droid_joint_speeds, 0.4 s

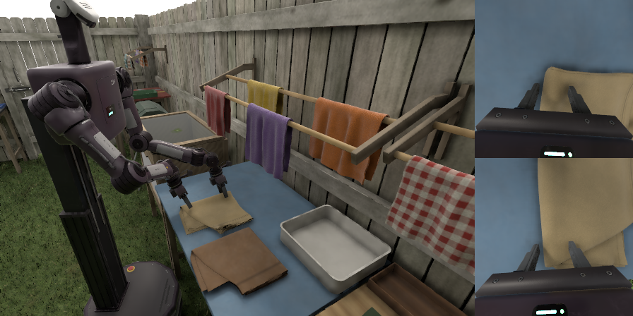R joints 34 5 -93 73 -28 -63 92, 359 90 38, 36 3 -93, 43 -89 14, 56. L joints 10 -6 -1 66 10 -62 20, 540 172 38, 24 -3 -97, 44 -89 14, 56. Torso joints 936. Base. Camera 583 -969 811, 3 90 -44, 100 -4 -1

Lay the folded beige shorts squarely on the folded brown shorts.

[0.00, -0.05, -0.07, -0.13, 0.10, 0.09, -0.03, 0.49, 0.05, -0.01, 0.03, -0.16, -0.03, 0.11, 0.01, 0.49, 0.000, 0.000, 0.000, 0.000]
